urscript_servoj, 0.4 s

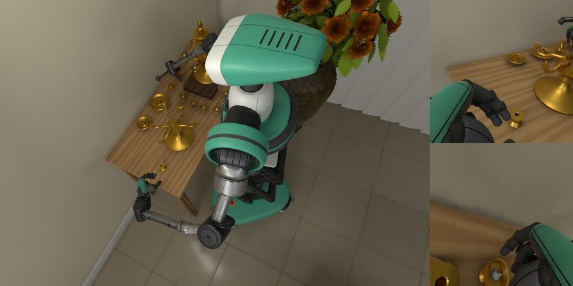R joints 59 33 -98 36 43 -53 79, 540 -470 751, -21 -18 -96, 66 -75 0, 40, tips 15 9 124, 15 85 125, 6 44 75, -10 41 66, -21 39 59. L joints 3 47 -14 85 104 -59 -30, 404 241 859, -27 -60 -75, -89 46 -5, 24, tips 14 -27 124, 24 -66 125, 7 -66 125, -10 -40 66, -22 -40 60. Torso joints 358. Base. Camera -61 537 2022, 18 -41 -89, -97 -23 -9
servoj([1.0348, 0.5737, -1.7074, 0.6367, 0.7581, -0.9182, 1.3857]) # right
rq_move(147) # right
set_thumb([0.015, 0.009, 0.124]) # right
set_index([0.015, 0.085, 0.125]) # right
set_middle([0.006, 0.044, 0.075]) # right
set_ring([-0.010, 0.041, 0.066]) # right
set_little([-0.021, 0.039, 0.059]) # right
servoj([0.0578, 0.8206, -0.2501, 1.4890, 1.8102, -1.0364, -0.5229]) # left
rq_move(192) # left
set_thumb([0.014, -0.027, 0.124]) # left
set_index([0.024, -0.066, 0.125]) # left
set_middle([0.007, -0.066, 0.125]) # left
set_ring([-0.010, -0.040, 0.066]) # left
set_little([-0.022, -0.040, 0.060]) # left
set_torso([0.358])
set_base([0.000, 0.000, 0.0000])

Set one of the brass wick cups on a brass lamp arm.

servoj([1.0348, 0.5713, -1.7065, 0.6317, 0.7595, -0.9167, 1.3829]) # right
rq_move(178) # right
set_thumb([0.015, 0.018, 0.124]) # right
set_index([0.015, 0.074, 0.125]) # right
set_middle([0.006, 0.044, 0.074]) # right
rq_move(191) # left
set_index([0.024, -0.067, 0.125]) # left
set_base([0.000, 0.000, 0.0002])
